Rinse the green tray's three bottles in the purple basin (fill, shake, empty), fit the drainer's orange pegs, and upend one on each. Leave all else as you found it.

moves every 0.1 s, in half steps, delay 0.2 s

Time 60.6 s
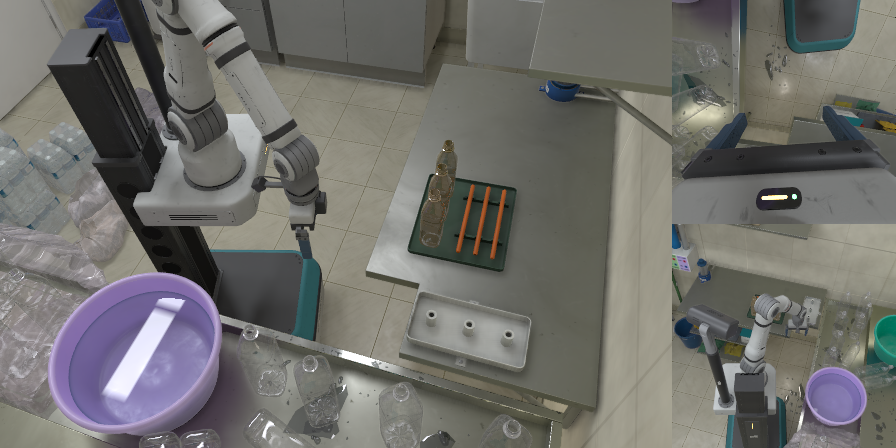C551 R464736435499600501506499600110e418612483

hold
R503498507502496499500
R510496520506490500500
R535492530516478496500
R567492531525466493460
R594494523537456484460
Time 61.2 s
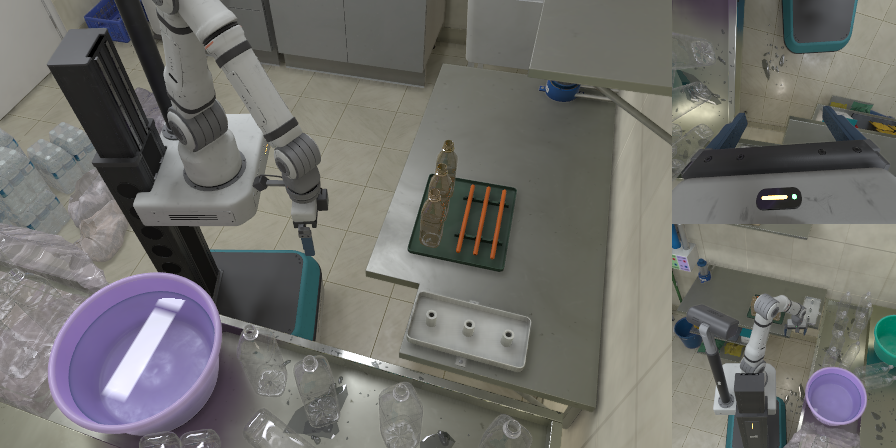C551 R467735439500600506498494600110e419613483

R610496515546450474460
R612498508551450464467
R608500503550452456500
R601500501546456447500
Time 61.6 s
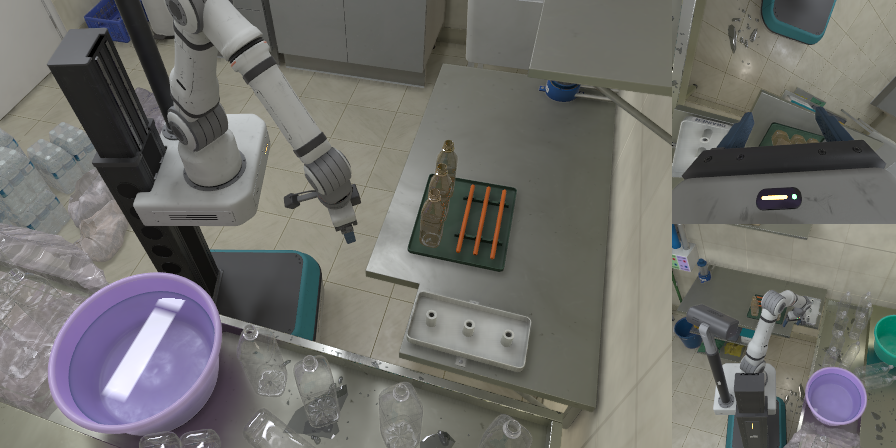C551 R489734442509592538462468587080e432620470

R596500499543462439500
R596502499539466434500
R596506499534468432500
R589510503529474434500
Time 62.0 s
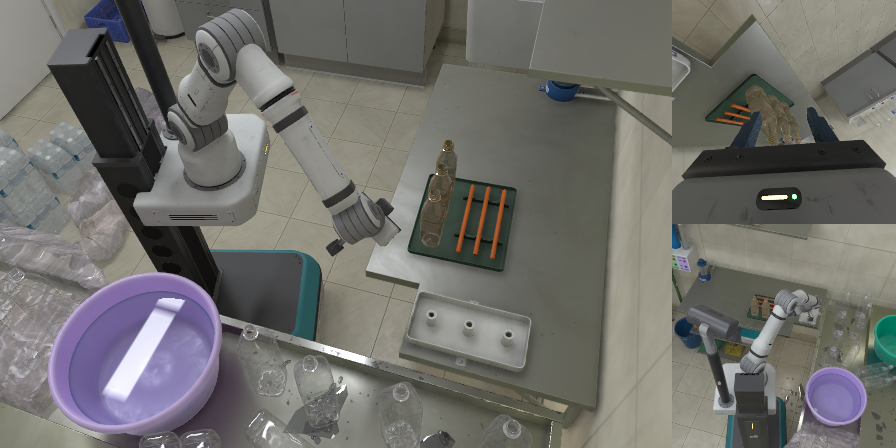C551 R509734443527567569426469559065e444635454

R578516509524478440500
R558518513519484454500
R538520516513490472500
R518512513507496485500
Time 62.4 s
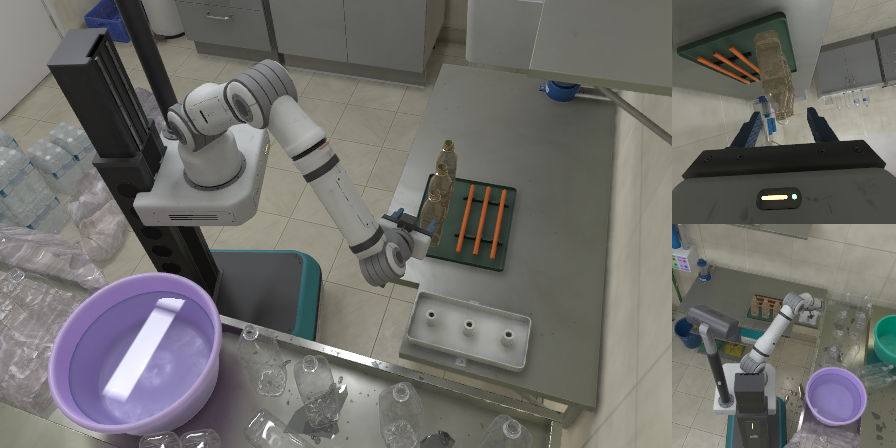C551 R525737444536542584410493542065e453648446

R505504507
hold
hold
R501502502500500500496
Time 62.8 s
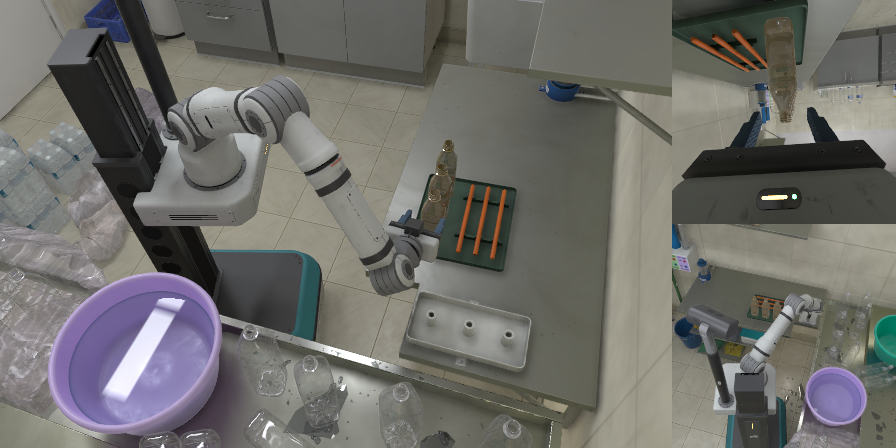C551 R528739446537534586408500539065e458655443

R503510509
R510520520
R515532535
R519542544
R521546550500500500497
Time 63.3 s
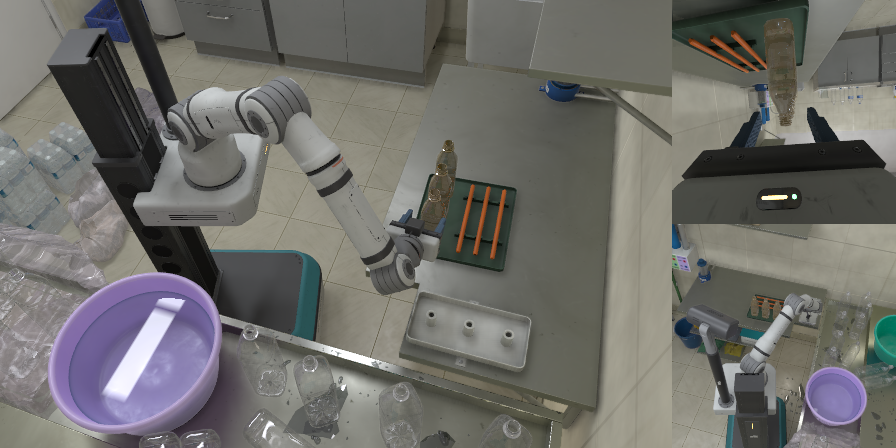C551 R530742449537534586408500539065e460657444

R523546549
R521548550
R520546548
R517536539
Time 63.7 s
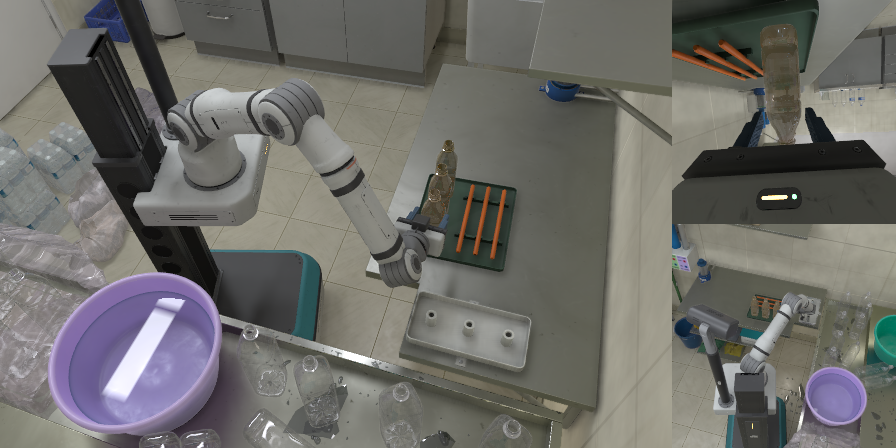C551 R534752459537534586408500539060e466661447

R512524526500500500496
R505512513
R501504504500500500496
hold
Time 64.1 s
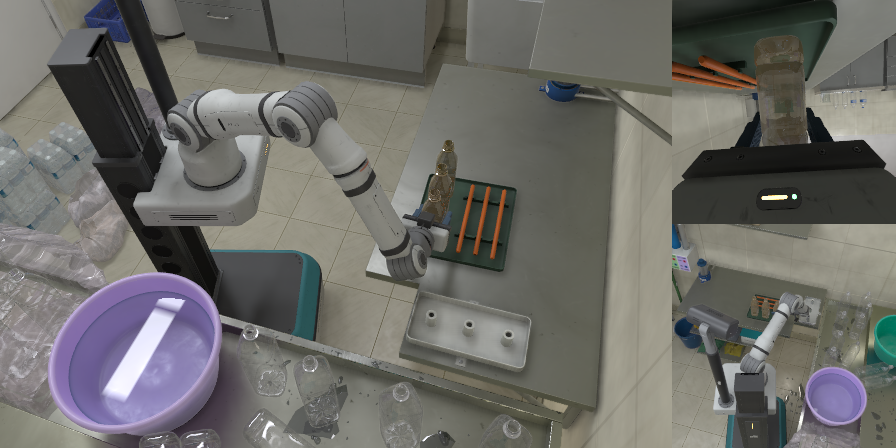C551 R537758466537534587408500539056e470664449

R500500500500500500496
hold
hold
R500500500500500500496
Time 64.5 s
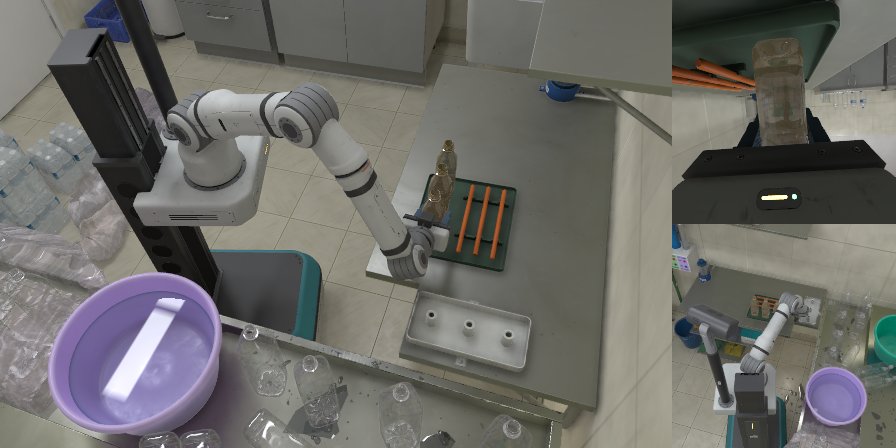C551 R537759467537534587408500539050e470665450

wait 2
R499486498
R497468497499500498506
R490444485
R483428466500500500500
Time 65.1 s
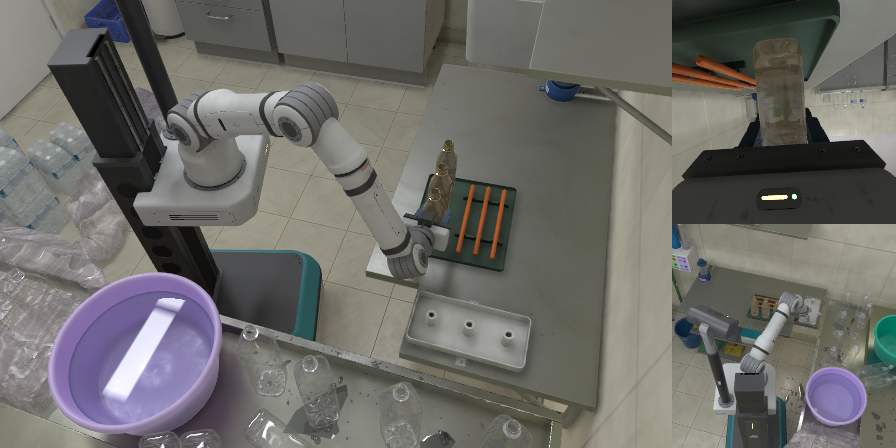C551 R537757466537534587408500539050e470664450

R466422438
R450424418501502502500
R437432406497510510500
R431440402495518521500
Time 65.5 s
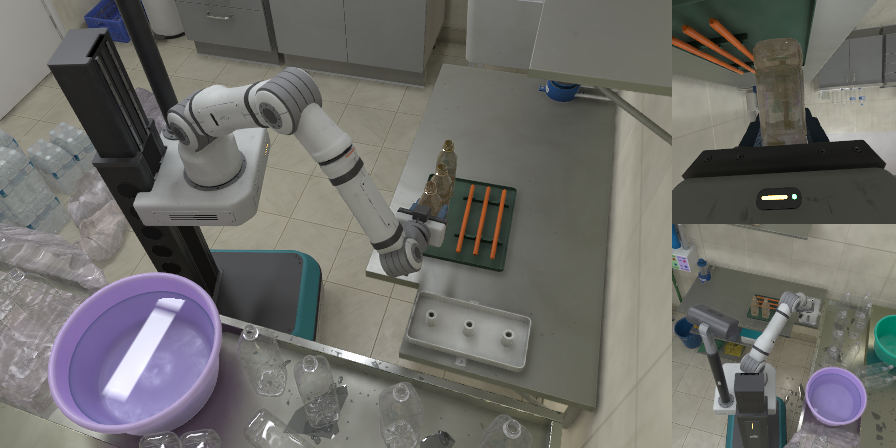C551 R531741454537535586408500540049e460653447

R425450402492528535500
R419458402491534544500
R414462406489542551500
R408466408491546555500
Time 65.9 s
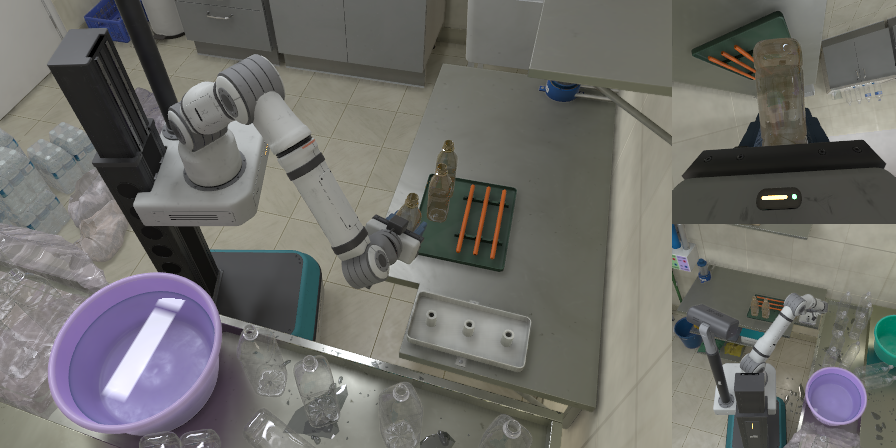C551 R515730433543548576420483557049e444642445

R405470412491550555500
R403474417491554555500
R403476423492558552500
R401478428493560550500
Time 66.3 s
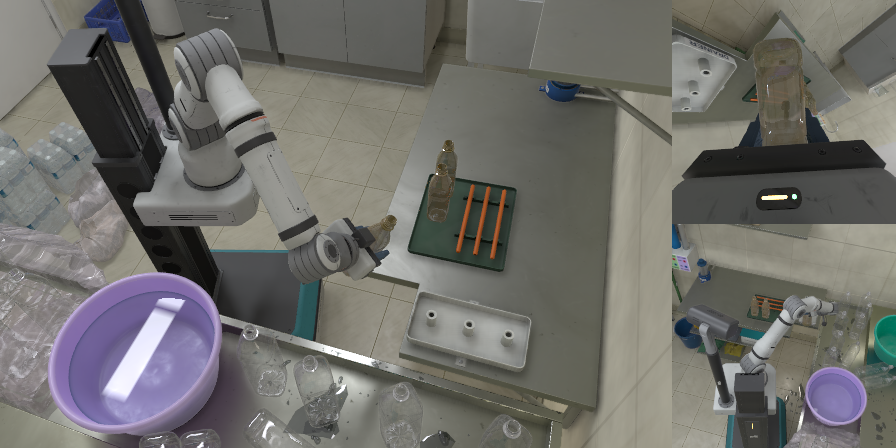C551 R498724417545568559451464579049e433633448

R400482433491562546500
R397484436491564544500
R395484441491568540500
R391484442491568538500
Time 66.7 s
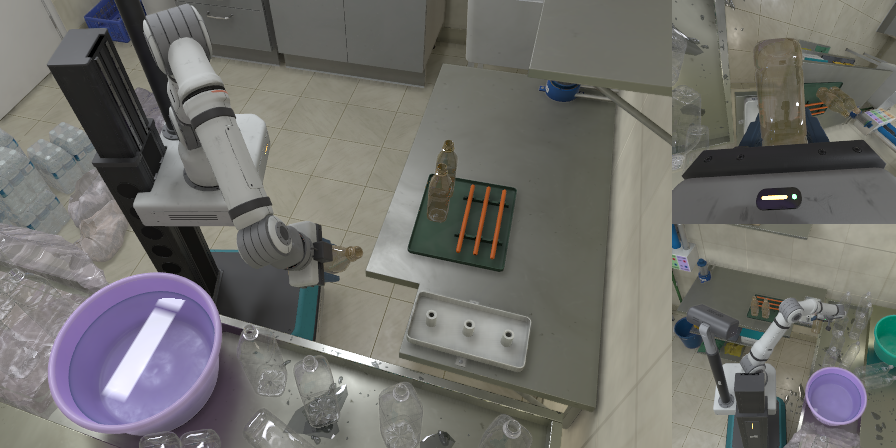C551 R474719400537587532511461592049e418623456

R388486446491570533500
R385486449490572529500
R378488454489572528500
R373490458488572526500
